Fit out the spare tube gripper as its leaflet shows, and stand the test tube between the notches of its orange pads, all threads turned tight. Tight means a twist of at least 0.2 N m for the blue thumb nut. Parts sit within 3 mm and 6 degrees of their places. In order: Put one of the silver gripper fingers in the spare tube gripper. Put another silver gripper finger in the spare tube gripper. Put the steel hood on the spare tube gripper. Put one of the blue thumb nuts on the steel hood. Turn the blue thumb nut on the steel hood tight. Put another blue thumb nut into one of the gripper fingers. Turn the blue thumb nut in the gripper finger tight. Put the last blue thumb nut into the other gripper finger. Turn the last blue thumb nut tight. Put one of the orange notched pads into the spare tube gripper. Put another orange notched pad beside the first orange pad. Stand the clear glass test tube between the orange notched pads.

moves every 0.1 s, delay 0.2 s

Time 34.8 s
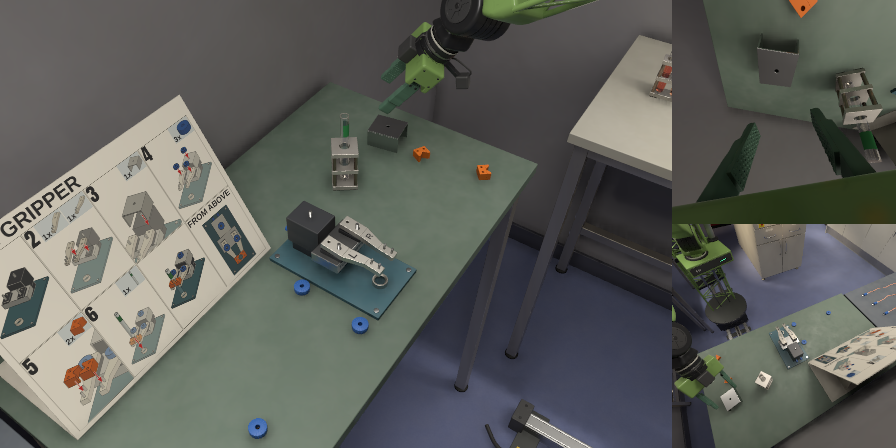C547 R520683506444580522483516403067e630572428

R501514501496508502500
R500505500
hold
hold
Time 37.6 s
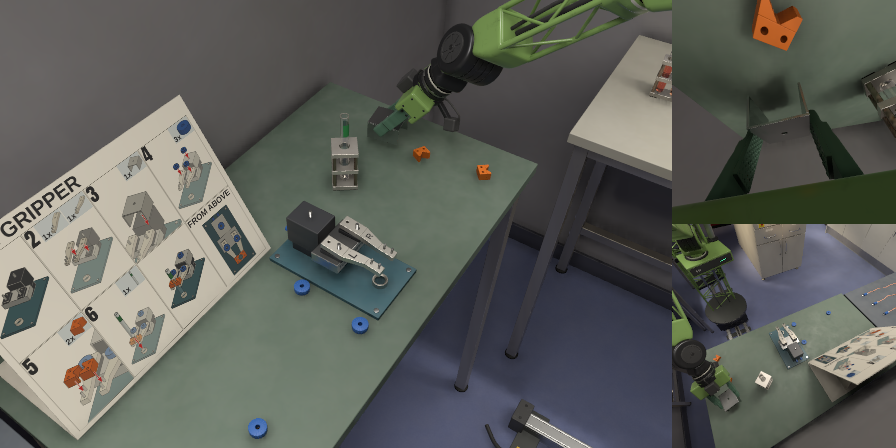C547 R520699509444578527455499411056e625581432

R495445491501504502500
R492447485501504502500
R489451479501503502500
R485460470501502502500
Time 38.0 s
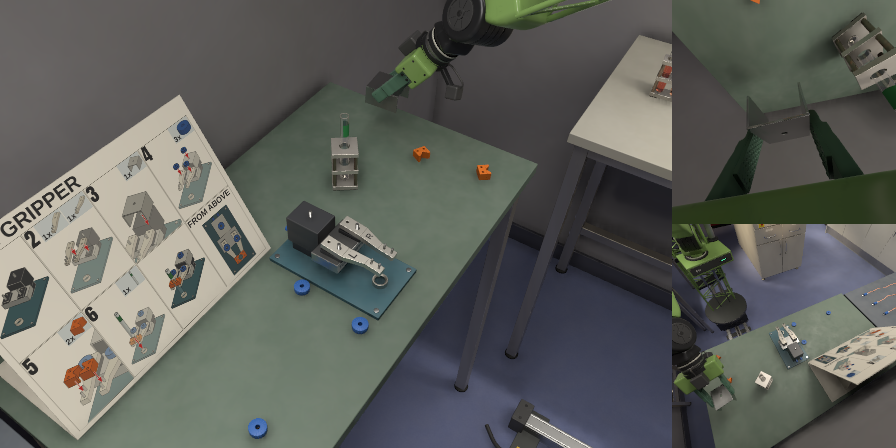C547 R519679507443576531451499413056e630569425

R480471462500502501500
R477486455
R477495452499501499500
R476502451498500498500
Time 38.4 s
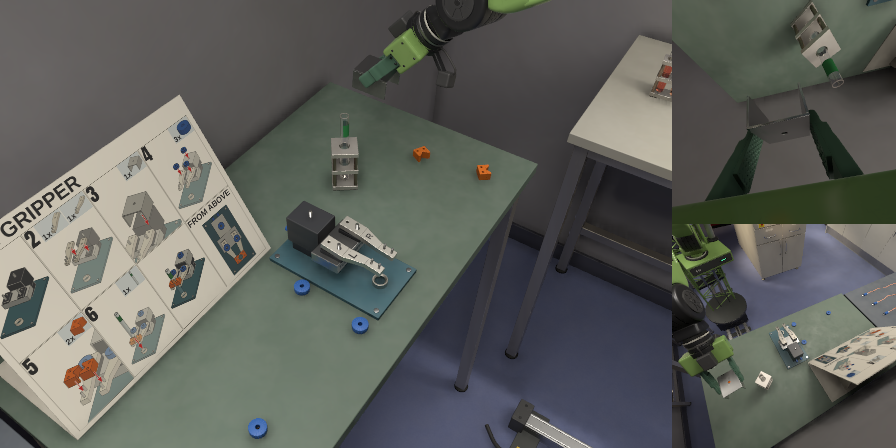C547 R513662495443575534447498415056e631560413

R475504451498500498500
R475504451
R476504450500501499500
R476504450
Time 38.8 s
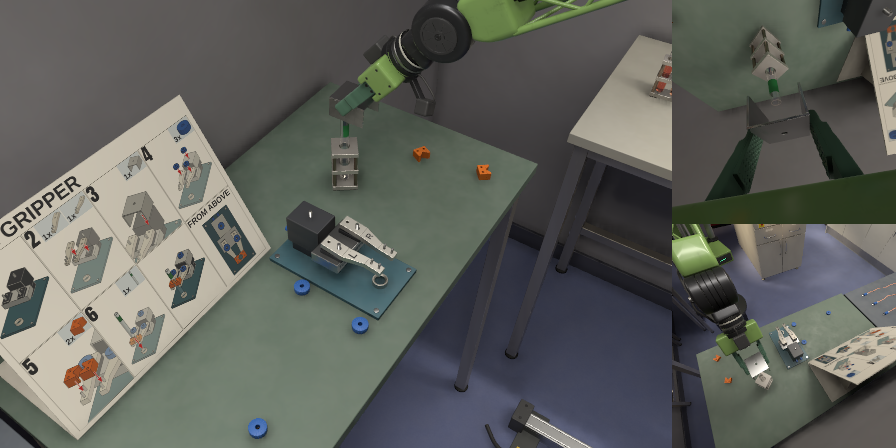C547 R502662474444576533447498415056e625559402

R476505451
R477511453500501500500
R478519456
R482530464500502499500
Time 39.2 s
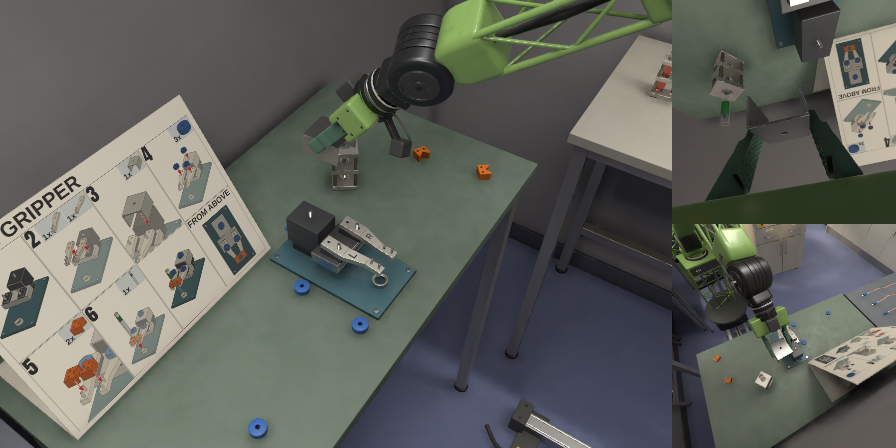C547 R492664453446577533446498416056e619559390

R487537474500503498500
R493536486500503498500
R498527494500502498500
R501514499
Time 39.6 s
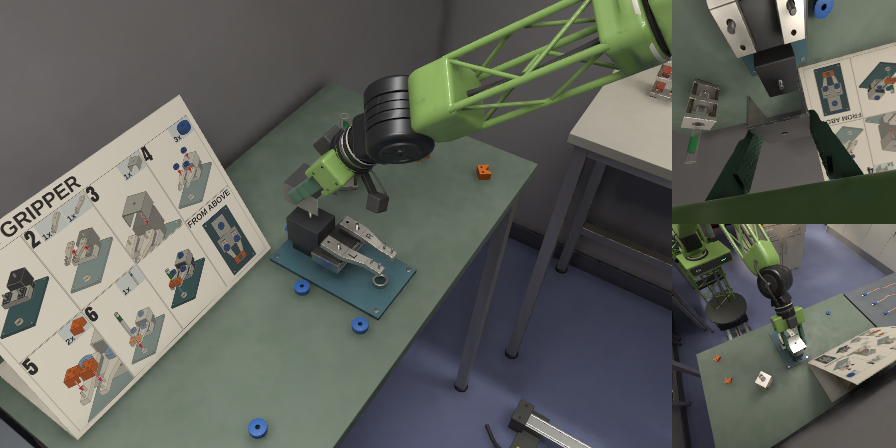C547 R483678437448578535443499418056e610566382

hold
hold
hold
R500501501501501501500
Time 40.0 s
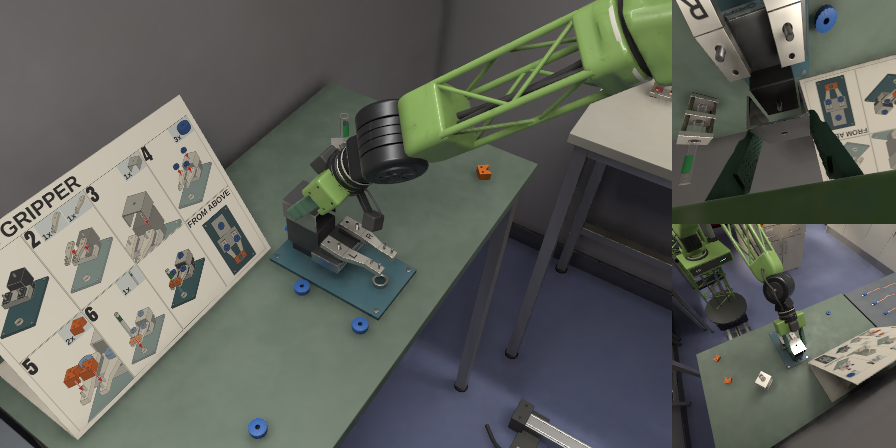C547 R483683436450579536442500419056e606570382

R500504501501501502500
R500508500501500502500
R500512500501500502500
R500513500
